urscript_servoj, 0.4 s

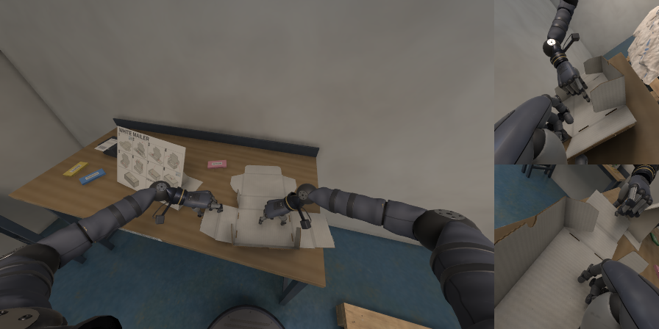R joints 64 34 -97 84 101 -41 -56, 477 -64 816, 1 -1 -100, -4 100 -1, 52, tips 15 3 124, 15 97 125, 6 44 74, -10 41 65, -21 39 59. L joints 29 53 -49 90 117 -54 -82, 462 180 872, 5 -37 -93, -12 92 -38, 30, tips 16 -16 107, 16 -78 107, 6 -44 74, -10 -40 66, -22 -39 60. Torso joints 764. Base. Head 6 43. Camera 126 9 1481, 73 7 -68, 10 -100 0
servoj([1.1167, 0.5863, -1.6966, 1.4684, 1.7690, -0.7112, -0.9801]) # right
rq_move(116) # right
set_thumb([0.015, 0.003, 0.124]) # right
set_index([0.015, 0.097, 0.125]) # right
set_middle([0.006, 0.044, 0.074]) # right
set_ring([-0.010, 0.041, 0.065]) # right
set_little([-0.021, 0.039, 0.059]) # right
servoj([0.5085, 0.9173, -0.8575, 1.5748, 2.0452, -0.9345, -1.4267]) # left
rq_move(176) # left
set_thumb([0.016, -0.016, 0.107]) # left
set_index([0.016, -0.078, 0.107]) # left
set_middle([0.006, -0.044, 0.074]) # left
set_ring([-0.010, -0.040, 0.066]) # left
set_little([-0.022, -0.039, 0.060]) # left
set_torso([0.764])
set_base([0.000, 0.000, 0.0000])
set_head([0.0995, 0.7588])

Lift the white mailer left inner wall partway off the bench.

servoj([1.0993, 0.5566, -1.7248, 1.4142, 1.7434, -0.7115, -0.9734]) # right
set_thumb([0.015, 0.002, 0.124]) # right
set_index([0.015, 0.092, 0.126]) # right
servoj([0.5091, 0.8730, -0.8152, 1.6336, 2.1400, -0.9051, -1.4120]) # left
rq_move(178) # left
set_thumb([0.016, -0.016, 0.106]) # left
set_little([-0.021, -0.039, 0.059]) # left
set_base([0.000, 0.000, -0.0002])
